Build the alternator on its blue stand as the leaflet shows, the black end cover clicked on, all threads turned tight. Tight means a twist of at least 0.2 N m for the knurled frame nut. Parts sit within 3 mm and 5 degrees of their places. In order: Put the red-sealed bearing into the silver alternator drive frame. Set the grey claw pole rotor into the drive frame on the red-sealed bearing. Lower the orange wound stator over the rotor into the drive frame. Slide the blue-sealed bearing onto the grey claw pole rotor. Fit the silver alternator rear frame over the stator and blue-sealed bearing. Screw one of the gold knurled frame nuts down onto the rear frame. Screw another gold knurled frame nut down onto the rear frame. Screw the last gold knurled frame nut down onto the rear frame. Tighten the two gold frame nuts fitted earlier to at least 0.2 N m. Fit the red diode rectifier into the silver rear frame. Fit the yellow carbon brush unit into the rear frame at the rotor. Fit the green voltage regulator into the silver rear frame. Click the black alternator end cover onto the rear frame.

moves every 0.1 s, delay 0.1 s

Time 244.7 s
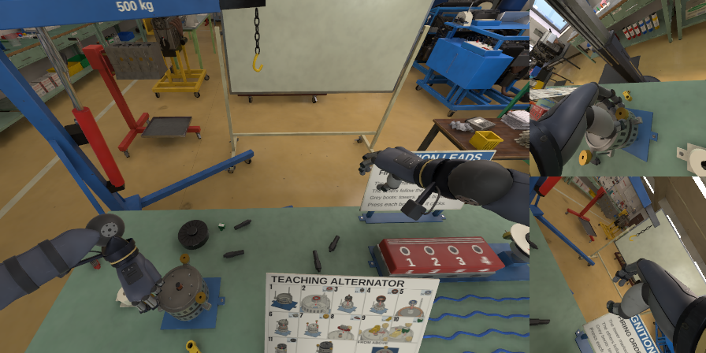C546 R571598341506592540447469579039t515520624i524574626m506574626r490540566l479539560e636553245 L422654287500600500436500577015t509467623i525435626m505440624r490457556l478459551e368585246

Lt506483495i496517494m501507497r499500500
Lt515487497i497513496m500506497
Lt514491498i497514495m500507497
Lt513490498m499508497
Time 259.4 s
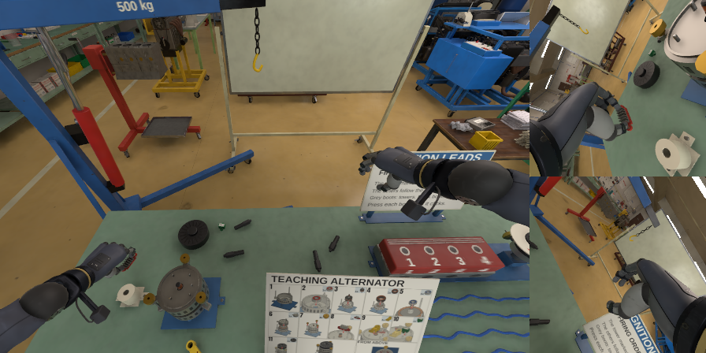C546 R571598341506592540447469579039t515520624i524574626m506574626r490540566l479539560e636553245 L394658313482593533453521414016t515475624i516434625m506455563r490457556l478458550e369583209

L526488494495519503500
L527488494495519502500
L527488494496518502500t503483496
L523490495496516501500
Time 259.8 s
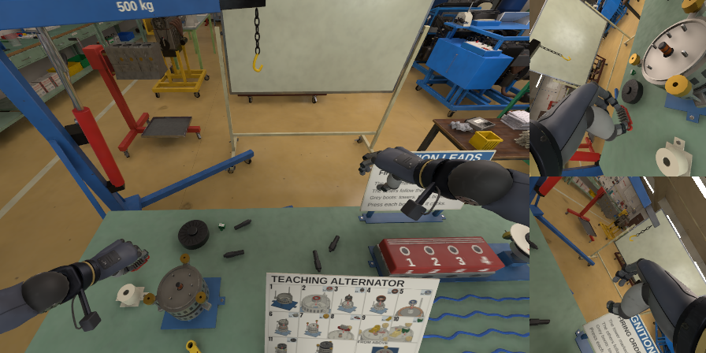C546 R571598341506592540447469579039t515520624i524574626m506574626r490540566l479539560e636553245 L406653310486594531430513430016t515475624i516434625m506455563r490457556l478458550e362567221

L518491496496513501500
L515491496496512501500
L517492495494513501500
L519491495494514500500
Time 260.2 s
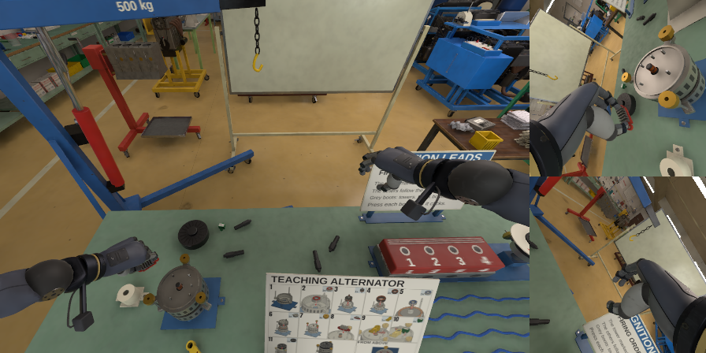C546 R571598341506592540447469579039t515520624i524574626m506574626r490540566l479539560e636553245 L414650308490596528417507444016t516475624i516434625m506455563r490457556l478458550e360558231

L522490495493515499500
L524490495492516499500
L525489495491517499500
L525489495491518499500t500483495
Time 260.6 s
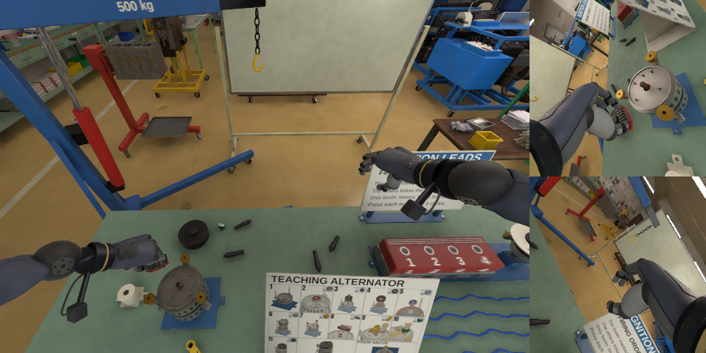C546 R571598341506592540447469579039t515520624i524574626m506574626r490540566l479539560e636553245 L423646305495598519407503464016t516475624i516434625m506455563r490457556l478458550e360563232

L524489496491518500500
L523489496491517500500
L522491496491516500500
L519497497492513500500
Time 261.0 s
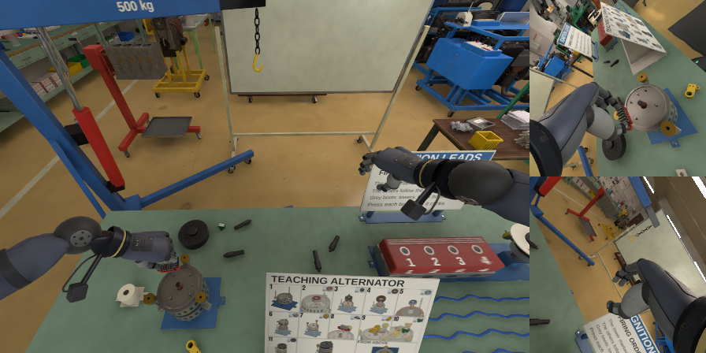C546 R571598341506592540447469579039t515520624i524574626m506574626r490540566l479539560e636553245 L434641303499600507401500488015t515475624i516434625m506455563r490457556l478458550e364577236

L513504498494509500500
L506511498
L501511499
L499506499
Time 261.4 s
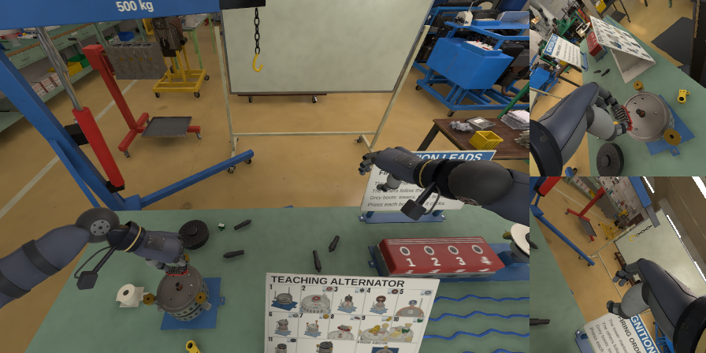C546 R571598341506592540447469579039t515520624i524574626m506574626r490540566l479539560e636553245 L438644302499600500400499499015t515475624i516434625m506455563r490457556l478458550e368586242

hold
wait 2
L500501501
L500503501500499499500
L500505501
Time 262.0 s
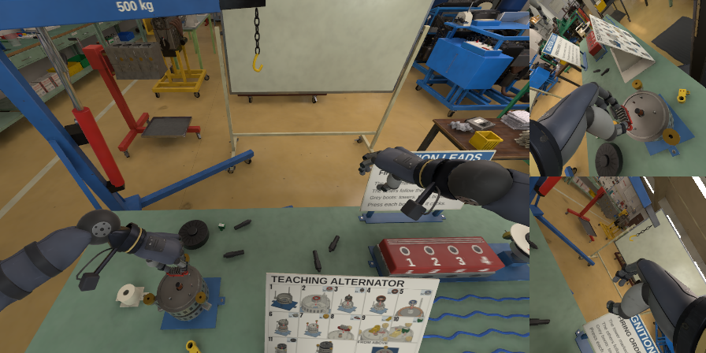C546 R571598341506592540447469579039t515520624i524574626m506574626r490540566l479539560e636553245 L438644302499600500400499499015t515475624i516434625m506455563r490457556l478458550e368586242

L500506501500499500500
L501506501
L501506500
L500505500
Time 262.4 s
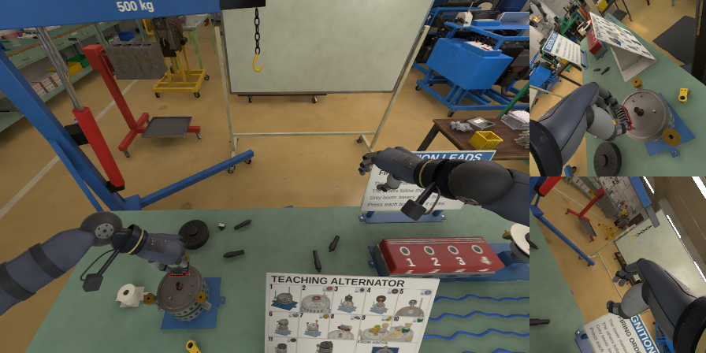C546 R571598341506592540447469579039t515520624i524574626m506574626r490540566l479539560e636553245 L438647302500600500400500498015t515475624i516434625m506455563r490457556l478458550e369588242

L500505500
L500505500
L500506500
L500506500
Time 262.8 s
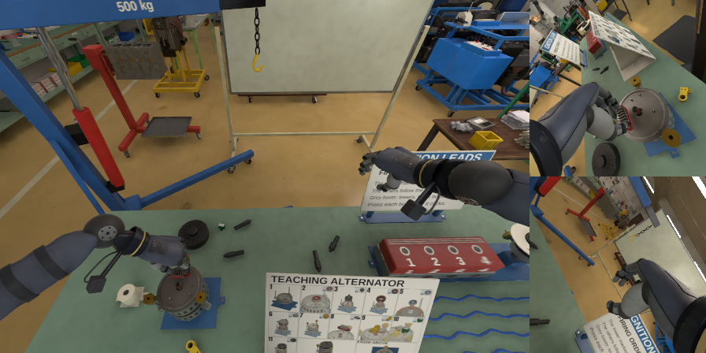C546 R571598341506592540447469579039t515520624i524574626m506574626r490540566l479539560e636553245 L438649302500600500400500498015t515475624i516434625m506455563r490457556l478458550e369589242

L500506500
L500505500
L500505500
L500505500
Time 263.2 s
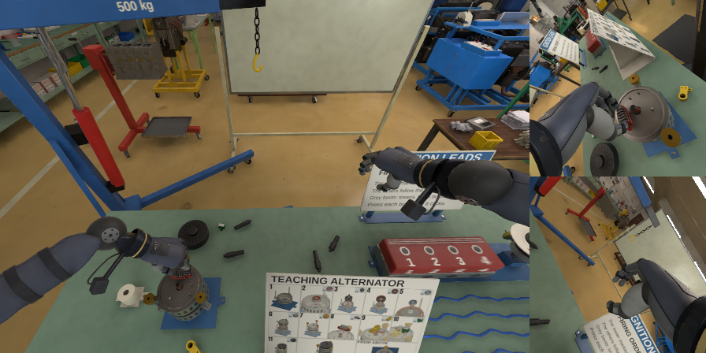C546 R571598341506592540447469579039t515520624i524574626m506574626r490540566l479539560e636553245 L438652302500600500400500498015t515475624i516434625m506455563r490457556l478458550e370590242

Lt502484496
hold
hold
Lt501492498i501508498
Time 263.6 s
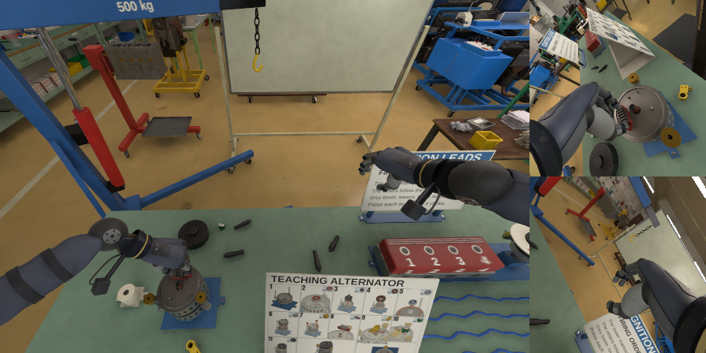C546 R571598341506592540447469579039t515520624i524574626m506574626r490540566l479539560e636553245 L438653302500600500400500498015t515475624i516434625m506455563r490457556l478458550e370590242

Lt499500500i500500501
Lt500501500i500498500
Lt500502500i500497500
Lt500503500i500495500
Lt500505500i500492500m500501503r500501502l500501501
